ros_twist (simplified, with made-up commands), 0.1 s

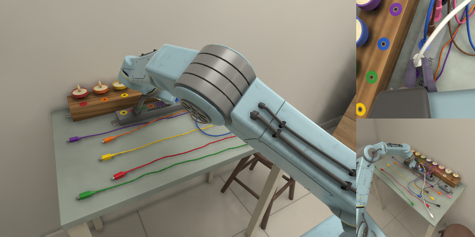R 703 151 836, 33 -57 -75, -86 -50 0, 11. Base. Camera 91 419 1244, 71 -38 -60, -45 -89 2

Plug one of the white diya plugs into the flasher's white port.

twist: {linear: {x: -0.001, y: 0.001, z: 0.062}, angular: {x: 0.00, y: 0.00, z: 0.00}}
gripper: {position: 0.000}
cmd_vel: {linear: {x: 0.000, y: 0.000}, angular: {z: 0.00}}
